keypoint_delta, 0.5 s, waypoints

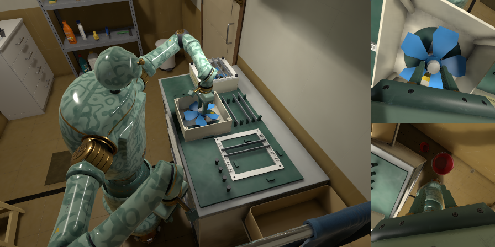R -63 664 246, 0 100 0, -53 0 -85, 38. L 54 741 793, -10 99 -4, -41 0 91, 40. Base. Camera 1659, -3 73 68, 100 4 0

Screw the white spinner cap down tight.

R500500500 L485498493517502491532502532 B500500500
